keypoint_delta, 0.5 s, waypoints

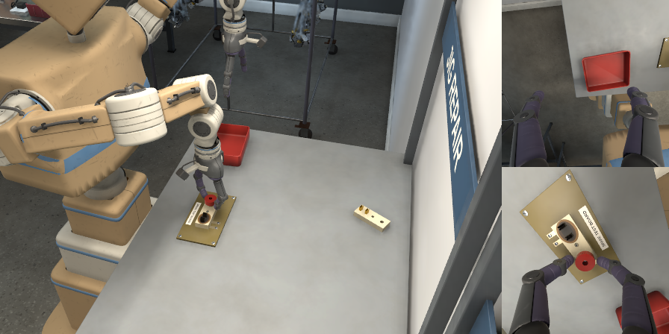R -99 839 888, -1 100 0, -64 -1 77, 35, tips 0 -26 146, 0 26 146. L -41 682 1205, 0 100 0, -31 0 -95, 126, tips 0 75 146, 0 -74 147. Base. Camera 1699, 0 64 77, 100 0 0

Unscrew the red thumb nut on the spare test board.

R500500499441499489559499514t500500500i500500500 L500500500 B500500500
